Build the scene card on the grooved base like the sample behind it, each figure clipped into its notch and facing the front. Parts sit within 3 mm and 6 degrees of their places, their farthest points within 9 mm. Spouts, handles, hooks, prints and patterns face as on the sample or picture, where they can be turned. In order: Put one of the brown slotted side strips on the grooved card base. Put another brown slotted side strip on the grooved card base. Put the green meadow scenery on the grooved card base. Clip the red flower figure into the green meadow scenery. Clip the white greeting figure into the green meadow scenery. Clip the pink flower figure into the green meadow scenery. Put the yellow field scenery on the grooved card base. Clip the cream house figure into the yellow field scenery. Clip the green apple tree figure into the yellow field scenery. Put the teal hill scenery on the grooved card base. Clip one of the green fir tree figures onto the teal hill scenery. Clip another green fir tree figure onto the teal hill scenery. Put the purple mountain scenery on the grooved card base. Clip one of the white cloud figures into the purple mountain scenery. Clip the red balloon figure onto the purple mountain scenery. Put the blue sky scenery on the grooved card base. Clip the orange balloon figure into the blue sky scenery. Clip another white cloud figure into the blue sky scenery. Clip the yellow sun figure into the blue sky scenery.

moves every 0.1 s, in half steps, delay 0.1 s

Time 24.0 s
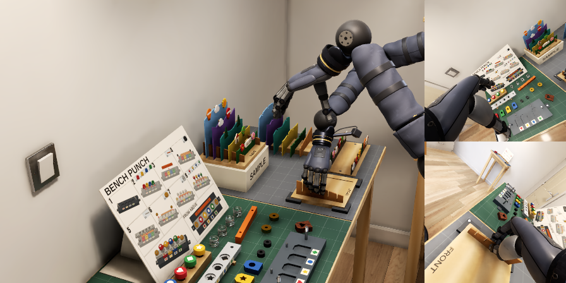C525 R578719619497600492466491406000t515540624i521553626m505553624r488552621l471550609e636640697 L550622543500600500589500455096t515512623i521394624m504394625r487393622l472396602e610628489

Rt502525489i500483492
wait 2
R500504500t501513495i500491497m500497499r500499500
R500502500t499500500i499500500m500499500r499500500l499500500
Rt500499500i499501500m500501500r500502500l500502500
Rt500498500i499503500m500503500r500503500
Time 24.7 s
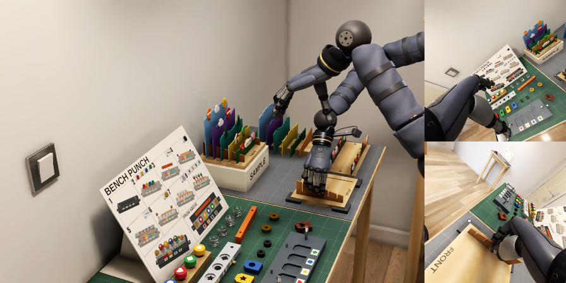C525 R578719619497600492466491406001t515538624i519554626m505553625r487552622l471551609e636640697 L550622543500600500589500455096t515512623i521394624m504394625r487393622l472396602e610628489

Rt500497500i500504500m500504500r501504500l500504500
Rt500495500i500506500m500506500r500508500l500508500
R502498501t500496500i501504500l500511500
R501484504500504500500i502502500m499503501l501507500
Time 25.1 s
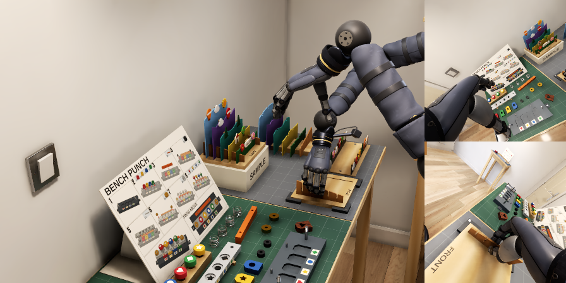C525 R578719619498600492466492406010t515534624i519560626m505559624r488559622l471557609e636640697 L550622543500600500589500455096t515512623i521394624m504394625r487393622l472396602e610628489

R501470511500508500500l501504500
R502462524500518500500
R504460537499528502500
R505464548499534502500e503426541
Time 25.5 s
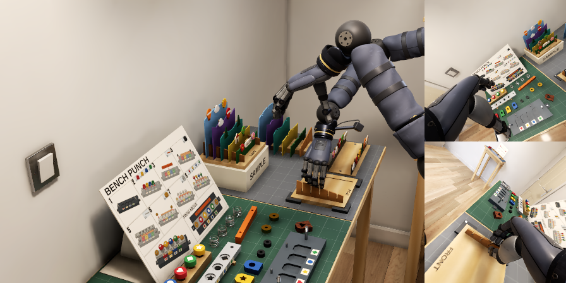C525 R578714621497600492459492409013t515533624i521561626m504561625r488561622l472563609e636635701 L550622543500600500589500455096t515512623i521394624m504394625r487393622l472396602e610628489

R507470555499536502500e513440542
R507476559497538501500e534480549
R507482559497538501500
R504484563499538502500
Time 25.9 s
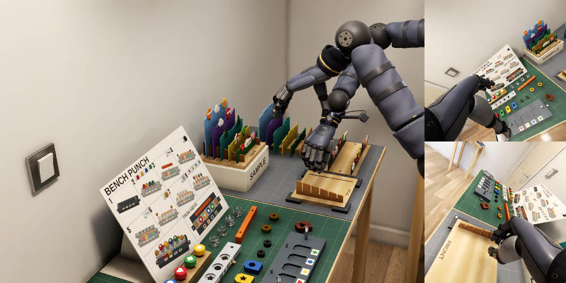C525 R579706635492599493434490426013t515533624i521561626m504561625r488561622l472563609e640624711 L550622543500600500589500455096t515512623i521394624m504394625r487393622l472396602e610628489

R505488565499538502500
R505490565499538502500
R504492563499538502500
R504494563499538502500
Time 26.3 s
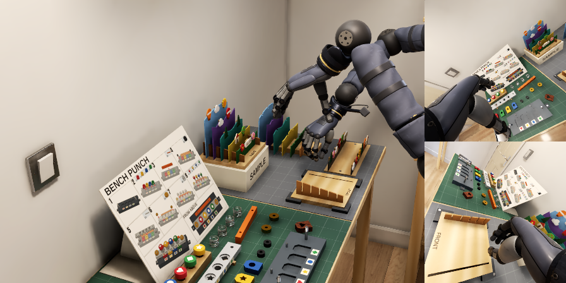C525 R580703649489599495416488448013t515533624i521561626m504561625r488561622l472563609e654632721 L550622543500600500589500455096t515512623i521394624m504394625r487393622l472396602e610628489

R504496565499538502500
R504496565499538502500
R506498563501538503500e538516513
R506500563501536503500e536512512
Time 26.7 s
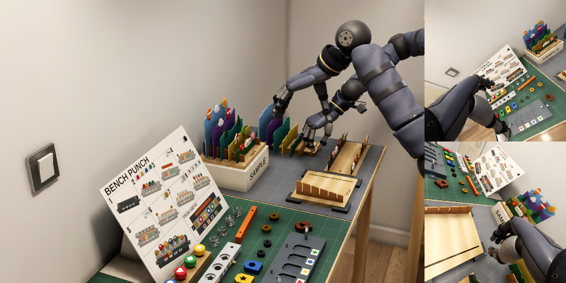C525 R581702663487599498404486475013t515533624i521561626m504561625r488561622l472563609e665638726 L550622543500600500589500455096t515512623i521394624m504394625r487393622l472396602e610628489

R504500563499536504500e533512509
R504502563499538502500
R504502563499538502500
R504504563499536502500
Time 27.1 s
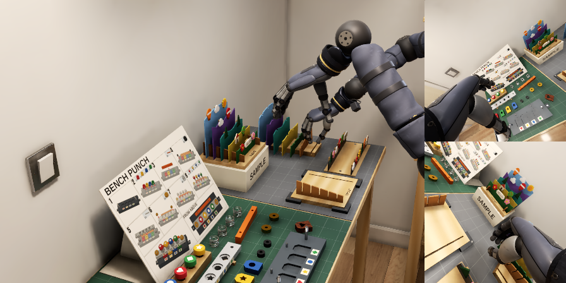C525 R582702678485599501401485503013t515533624i521561626m504561625r488561622l472563609e672640728 L550622543500600500589500455096t515512623i521394624m504394625r487393622l472396602e610628489

R504506565499536502500
R504506565501538503500
R504508565501536503500e512506502
R502512575499524502500e516494508
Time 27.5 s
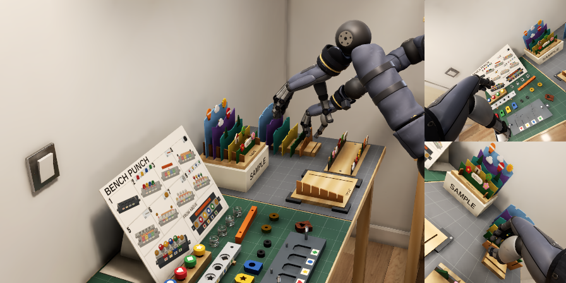C525 R582704692484599506406483531013t515533624i521561626m504561625r488561622l472563609e677643729 L550622543500600500589500455096t515512623i521394624m504394625r487393622l472396602e610628489

R501516585500512500500e525488513
R500520570e520492509
R499520542e509498503
R497514520e504500501
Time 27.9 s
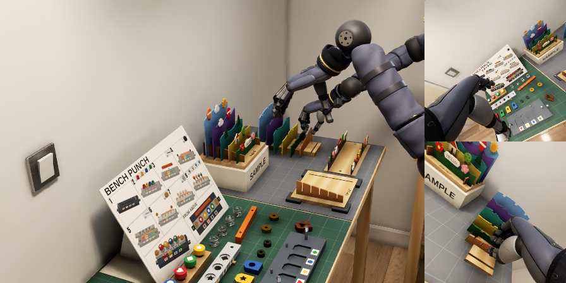C525 R582708708484599507409483539013t515533624i521561626m504561625r488561622l472563609e681642731 L550622543500600500589500455096t515512623i521394624m504394625r487393622l472396602e610628489

R497506508
R499502502
R500500500
hold
hold
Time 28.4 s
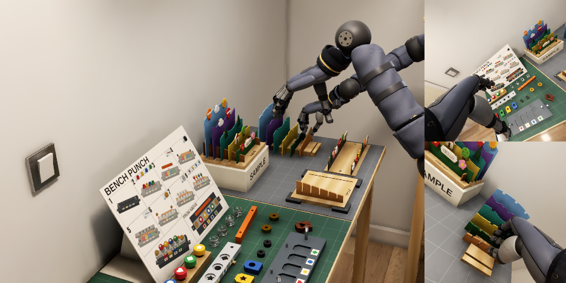C525 R582709709484599507409483538013t515533624i521561626m504561625r488561622l472563609e682642731 L550622543500600500589500455096t515512623i521394624m504394625r487393622l472396602e610628489

hold
hold
R495510503
R492522506
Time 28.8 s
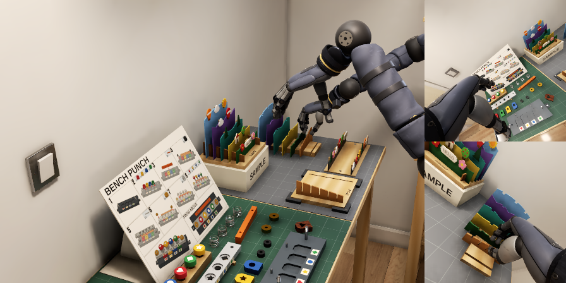C525 R582709709484598507409483538013t515533624i521561626m504561625r488561622l472563609e682642731 L550622543500600500589500455096t515512623i521394624m504394625r487393622l472396602e610628489

R492530506
R494532504
R500528500
R503520499
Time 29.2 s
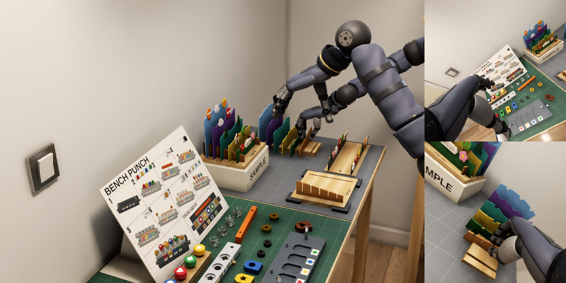C525 R580716711484599507409483538013t515533624i521561626m504561625r488561622l472563609e680645729 L550622543500600500589500455096t515512623i521394624m504394625r487393622l472396602e610628489

R503512499
hold
hold
Rt500504500i500495500m500496500r500496500l500495500
Rt500505500i500494500m500495500r500495500l500494500
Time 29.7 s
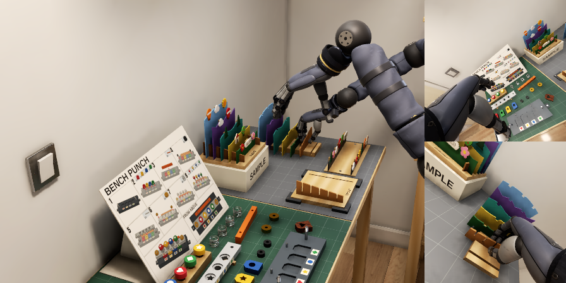C525 R581718710484598507409483538013t515533624i521561626m504561625r488561622l472563609e680646728 L550622543500600500589500455096t515512623i521394624m504394625r487393622l472396602e610628489

Ri500493500m500495500r500495500l500494500
Rt500504500i500493499m500494500r500495500l500494500
Rt500504500m500495500r500495500
Rt501503499i500497499m500500499r500493500l500494500
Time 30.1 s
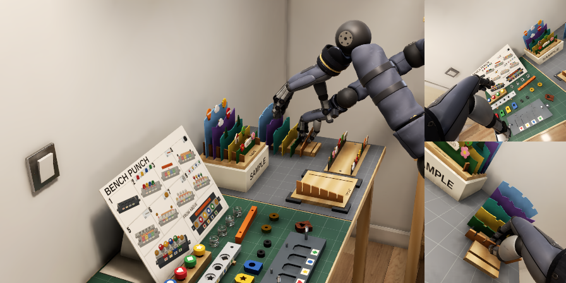C525 R581718710484598507409483538002t515537624i521554626m504554626r488555622l472556610e680646728 L550622543500600500589500455096t515512623i521394624m504394625r487393622l472396602e610628489

Rt501507497i500496498m500501499
Rt501512495i500494497m501499498r500498499
Rr501497499
Ri499494498m500498499
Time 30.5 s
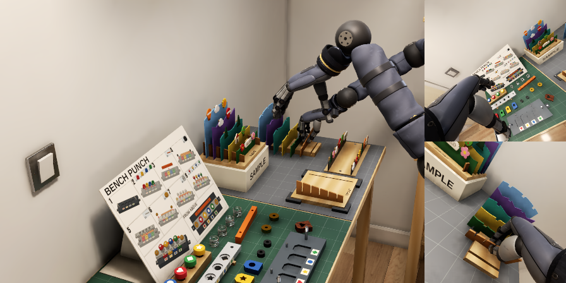C525 R581718710484599507409483538000t515538624i521553625m504553624r487551622l472551610e680646728 L550622543500600500589500455096t515512623i521394624m504394625r487393622l472396602e610628489

Rl501498499
hold
Rm500499500r500497498
R500498500
R502486501498500499500
R503472499499498497500
R508462490499492497500
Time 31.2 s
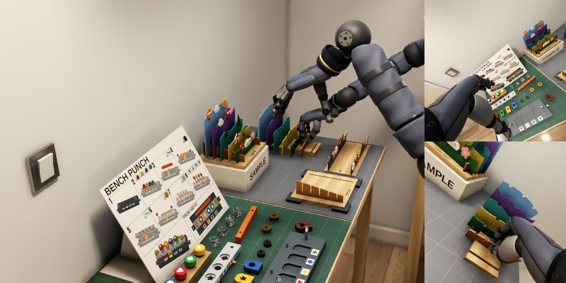C525 R581717710485599506409483538000t515538624i521552626m504553625r487551622l472550609e680646728 L550622543500600500589500455096t515512623i521394624m504394625r487393622l472396602e610628489

R514466484501484498500e511470518
R515470475501474498500
R514472471501468498500
R512476466501464498500
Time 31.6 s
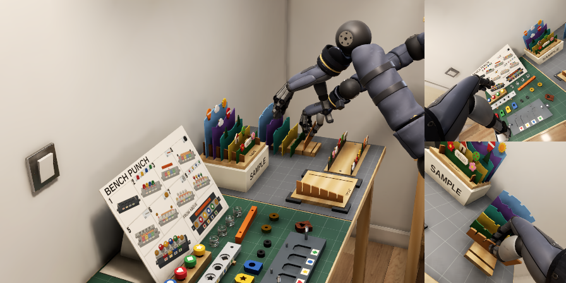C525 R583710707486599505405485526000t515538624i521553626m504553625r487550622l473549609e682640732 L550622543500600500589500455096t515512623i521394624m504394625r487393622l472396602e610628489

R511480461501464498500
R511480461501464498500
R511482461501464496500
R508486458501464496500
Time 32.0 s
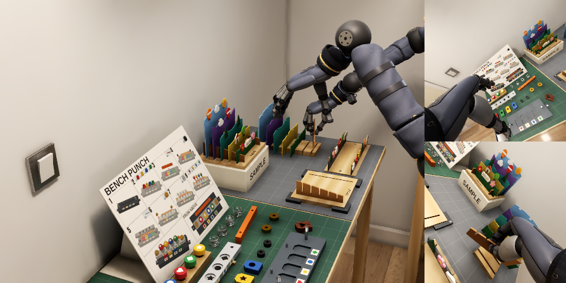C525 R586705699486599502401486499000t515538624i521553626m504553625r487550622l473549609e684634735 L550622543500600500589500455096t515512623i521394624m504394625r487393622l472396602e610628489

R506488456501466498500e480468504
R508488456501466498500
R508490458501464496500
R508492456501464496500
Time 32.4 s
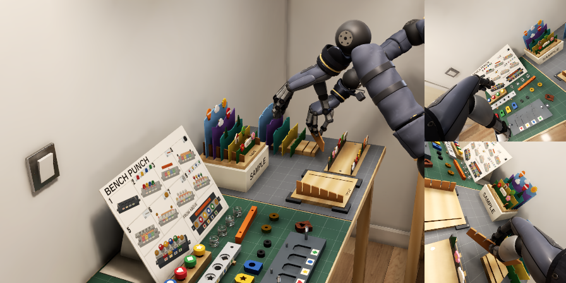C525 R588702689488599499405488473000t515538624i521553626m504553625r487550622l473549609e680627736 L550622543500600500589500455096t515512623i521394624m504394625r487393622l472396602e610628489

R506492456501464498500
R506494456499464497500
R504496457499464496500
R504496457501466496500
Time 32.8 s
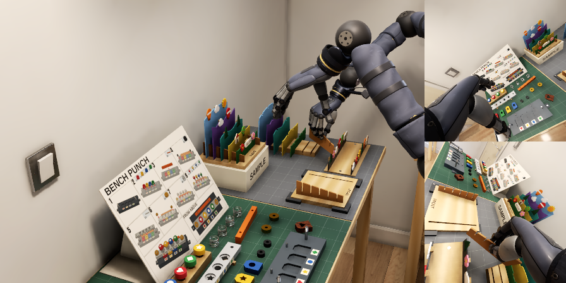C525 R589700679490599497416490447000t515538624i521553626m504553625r487550622l473549609e672618735 L550622543500600500589500455096t515512623i521394624m504394625r487393622l472396602e610628489

R506498456503466499500t500510497m500498499r500499499
R506500456501464498500
R506502456501464496500
R505504455501464496500e479524487
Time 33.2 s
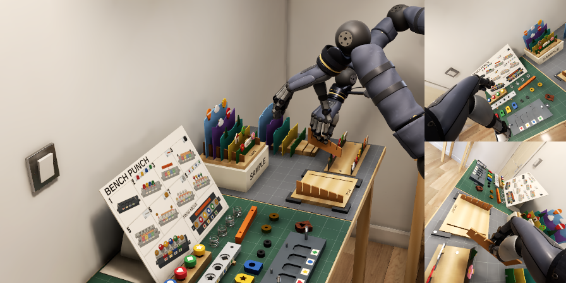C525 R590700670493600496432492427000t515538624i521553626m504552624r487550621l473549609e663613731 L550622543500600500589500455096t515512623i521394624m504394625r487393622l472396602e610628489

R505506455501464498500e478528484
R505508455501464498500e477530482
R505514455501466498500e474530478
R506526451501474498500e467532472
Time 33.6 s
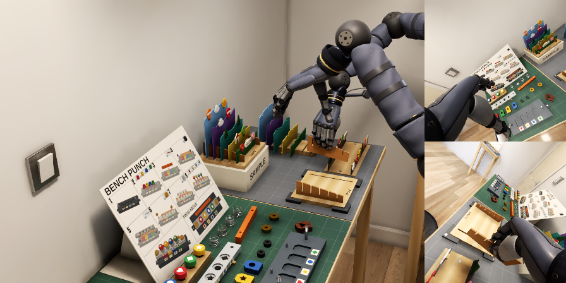C525 R592701660496600496455494411000t515538624i521553626m504552624r487550621l473549609e658619728 L550622543500600500589500455096t515512623i521394624m504394625r487393622l472396602e610628489

R505538449500484500500e466528470
R504538463e478524478
R504532482
R501520496
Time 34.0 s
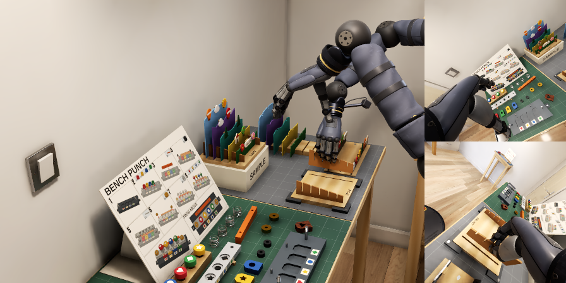C525 R593708650498600495467495406000t515538624i521553626m504552624r487550621l473549609e652625722 L550622543500600500589500455096t515512623i521394624m504394625r487393622l472396602e610628489

R500510500500500500500
hold
hold
hold
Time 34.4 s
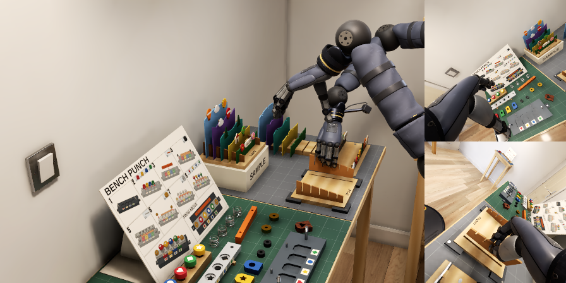C525 R593712649498600495467495406000t515538624i521553626m504552624r487550621l473549609e651628721 L550622543500600500589500455096t515512623i521394624m504394625r487393622l472396602e610628489

hold
hold
hold
R499506502497500497500t499511497r501500500
R499514502493498496500
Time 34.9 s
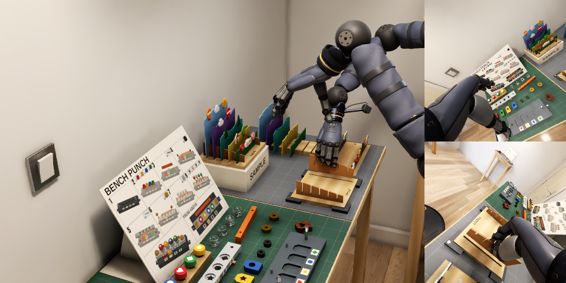C525 R593711649498600495467495406000t515538624i521553626m504552624r487550621l473549609e651628721 L550622543500600500589500455096t515512623i521394624m504394625r487393622l472396602e610628489

R502516501
R502514501
R499510502
R498508499
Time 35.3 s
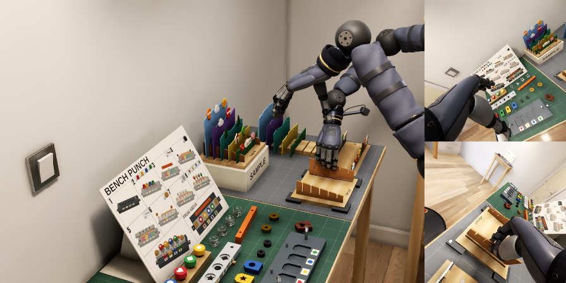C525 R593715649500600492468493406000t515538624i521553626m504552624r488551621l473549609e653632720 L550622543500600500589500455096t515512623i521394624m504394625r487393622l472396602e610628489

R499508497
R499508497
R500508500
R501512503
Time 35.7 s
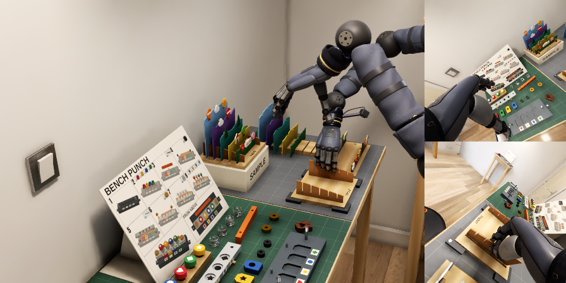C525 R593716649500600492468492406000t515538624i521553626m504552624r488551621l473549609e652633720 L550622543500600500589500455096t515512623i521394624m504394625r487393622l472396602e610628489

hold
hold
hold
R501502503
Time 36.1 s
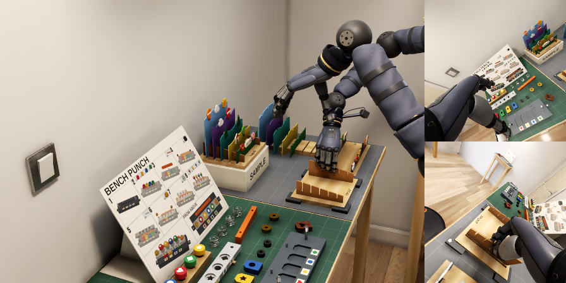C525 R593716649499600492468492406000t515538624i521553626m504552624r488551621l473549609e652634720 L550622543500600500589500455096t515512623i521394624m504394625r487393622l472396602e610628489

R501496503
R499492502
R500486500
R500488500
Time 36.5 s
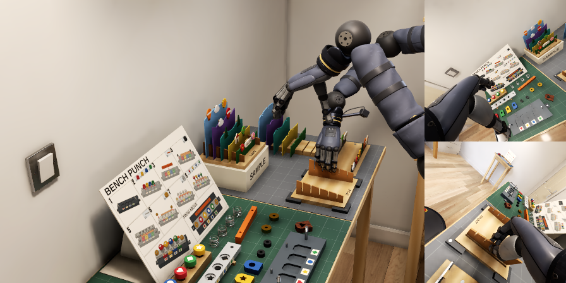C525 R593716649500600492468493406000t515538624i521553626m504552624r488551622l473549609e653633720 L550622543500600500589500455096t515512623i521394624m504394625r487393622l472396602e610628489

R502494501
hold
hold
R500500500
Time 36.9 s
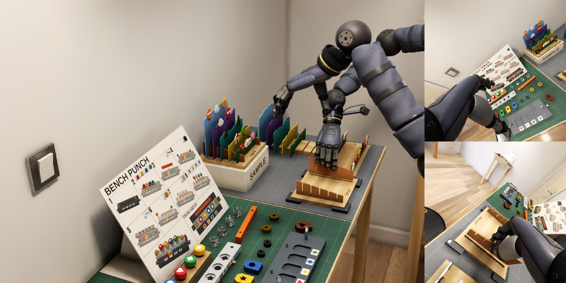C525 R593714649500600492468493406000t515538624i521553626m504552624r488551622l473549609e653632720 L550622543500600500589500455096t515512623i521394624m504394625r487393622l472396602e610628489

hold
hold
hold
hold
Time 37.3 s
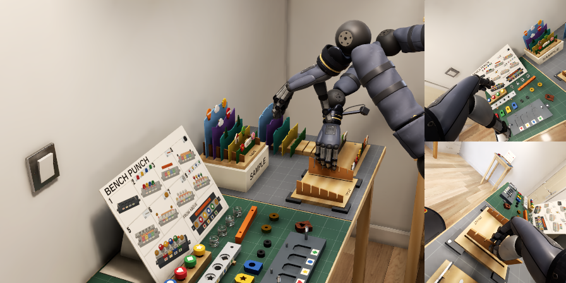C525 R593714649500600492468493406000t515538624i521553626m504552624r488551622l473549609e653632720 L550622543500600500589500455096t515512623i521394624m504394625r487393622l472396602e610628489

Rt500511496m501497499r499500500
hold
hold
Rm500498498r501498499
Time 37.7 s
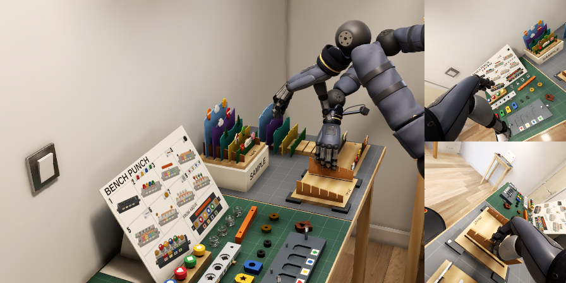C525 R593714649500600492468493406000t515538624i521553626m504552625r487551622l473549609e653632720 L550622543500600500589500455096t515512623i521394624m504394625r487393622l472396602e610628489

hold
hold
R503504503503502497500
R506508508504502493500r500499500e492488497
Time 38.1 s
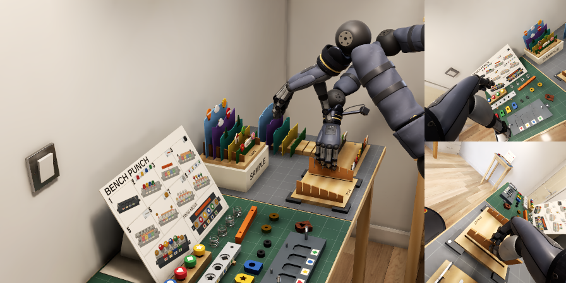C525 R593714649500600492468493406000t515538624i521553626m504553624r488551621l473549609e653632720 L550622543500600500589500455096t515512623i521394624m504394625r487393622l472396602e610628489

R503508505
R497508501
R498508499
R498506499
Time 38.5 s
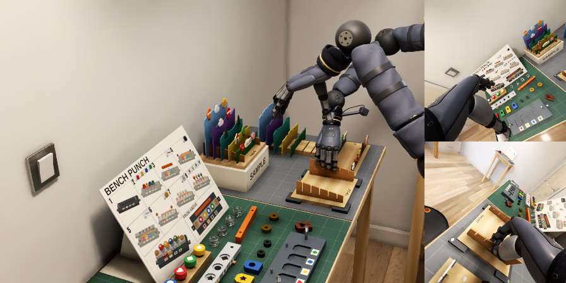C525 R593716650503600494467495406000t515538624i521553626m504553624r488551622l473549609e651631720 L550622543500600500589500455096t515512623i521394624m504394625r487393622l472396602e610628489

R500508500
R502508501
R502506501
hold
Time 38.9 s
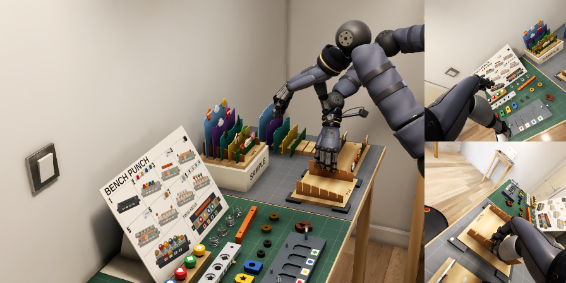C525 R593717650503600494467495406000t515538624i521553626m504552624r488551622l473549609e651632719 L550622543500600500589500455096t515512623i521394624m504394625r487393622l472396602e610628489

hold
R502508501t501514495i500492497m500497499
R502512501t502522490i499488495m500495498r500497499
R502514501t503526488i499485494m500494497l501499500
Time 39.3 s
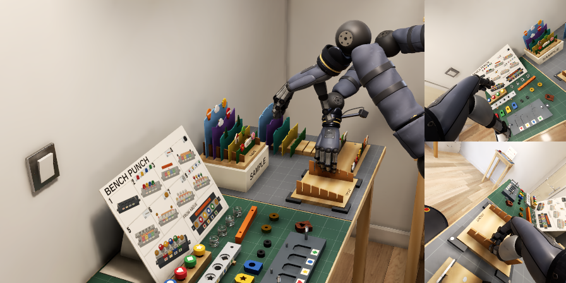C525 R593717650502600494467495406000t515539624i521553626m504552624r488551622l473549609e651633719 L550622543500600500589500455096t515512623i521394624m504394625r487393622l472396602e610628489

R503514499t503526488i499484494m500493497
R502510501r501496498
Rl500499499
Rr501497499
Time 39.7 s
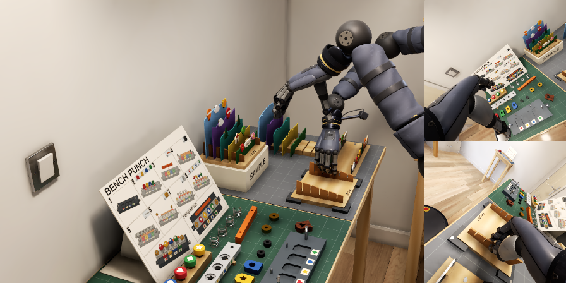C525 R593719650502600494467495406000t516539624i523553626m504551624r487550621l473549609e651634719 L550622543500600500589500455096t515512623i521394624m504394625r487393622l472396602e610628489

hold
hold
R504506501t500517493i497490496m501497498r500499499
R504502501t500503499i499498499m500499499r500500499
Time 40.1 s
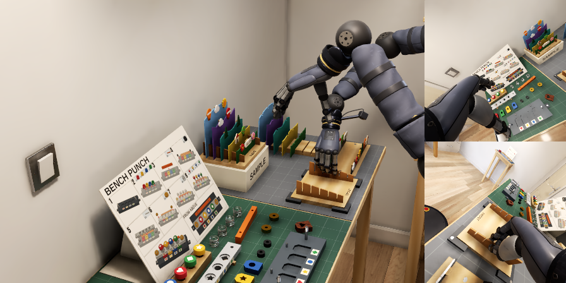C525 R593719650502600494467495406000t516539624i524553626m504551624r488550622l473549609e651634719 L550622543500600500589500455096t515512623i521394624m504394625r487393622l472396602e610628489

Rt500499500i500501500m500501500r500501500l500501500
Rt500498500i501503500m500502500r500503500l500503500
Rt500497500i501503500m500504500r500504500l500504500
Rt500495499i501510500m500506500r500508500l500506500
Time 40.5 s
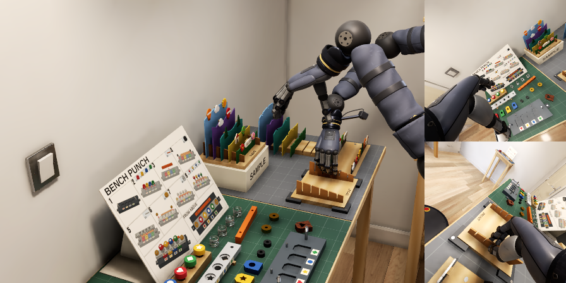C525 R593719650503600494467495406003t516536624i524555626m504553624r488552621l473551608e652634719 L550622543500600500589500455096t515512623i521394624m504394625r487393622l472396602e610628489

Rt500496500i499507499m500506501r500508500l501507500
R499490502500504500500t500499500i498504499r500506500l499509501
R499478504499508502500i497500500m500502501l499508501
R496470511501518503500t499501500i498499500
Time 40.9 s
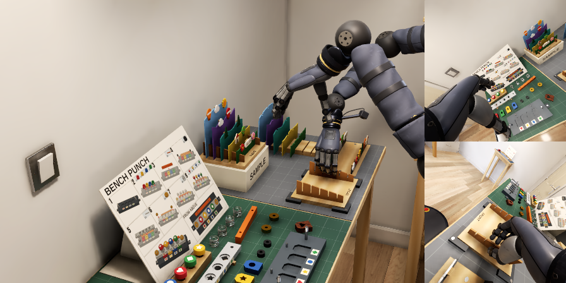C525 R593718650502600494465495406013t516532624i523562625m504560625r488560621l473560609e652633719 L550622543500600500589500455096t515512623i521394624m504394625r487393622l472396602e610628489

R495468520501528504500e506454521
R493468527498532506500m500501500e508448522
R491474533498536506500
R490478537499536504500e508450515
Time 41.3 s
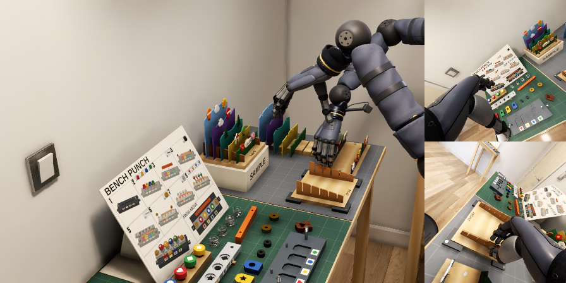C525 R592711655498600494446494416013t515533624i521561625m504560625r488561621l473563609e654624724 L550622543500600500589500455096t515512623i521394624m504394625r487393622l472396602e610628489

R492482537499536504500e525478521
R492486537499536504500e546520526
R488488540498536506500
R487492544498538506500
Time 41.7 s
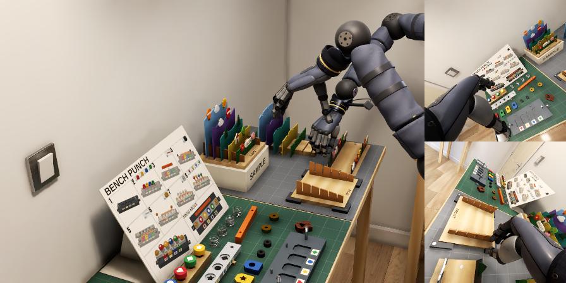C525 R589707663493600494426491434013t515533624i521561625m504561625r488561621l473563609e659619728 L550622543500600500589500455096t515512623i521394624m504394625r487393622l472396602e610628489

R487494544498538506500
R487494544501538504500
R488494542501538504500
R488496542500536506500
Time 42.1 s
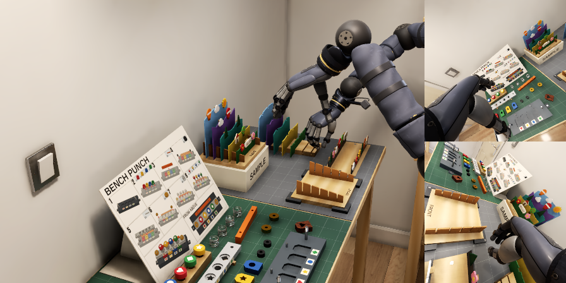C525 R586706673488599496410487458013t515533624i521561625m504561625r488561621l473563609e671630732 L550622543500600500589500455096t515512623i521394624m504394625r487393622l472396602e610628489

R488498542500536506500
R488500542498536506500
R488502540498536506500
R488502540501536504500
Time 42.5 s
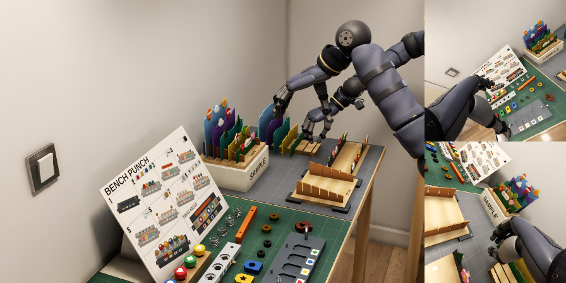C525 R583705683483599499403483484013t515533624i521561625m504561625r488561621l473563609e678638731 L550622543500600500589500455096t515512623i521394624m504394625r487393622l472396602e610628489

R487502540501536504500
R487502540500536506500e503520491
R487504540500536506500
R486504542500536506500
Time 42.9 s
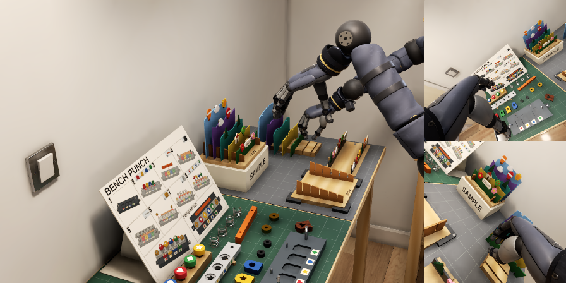C525 R580706692479598504403479512013t515533624i521561625m504561625r488561621l473563609e681644729 L550622543500600500589500455096t515512623i521394624m504394625r487393622l472396602e610628489

R486506542499536504500
R483510549499530504500
R481516557501520503500
R481518551501512503500
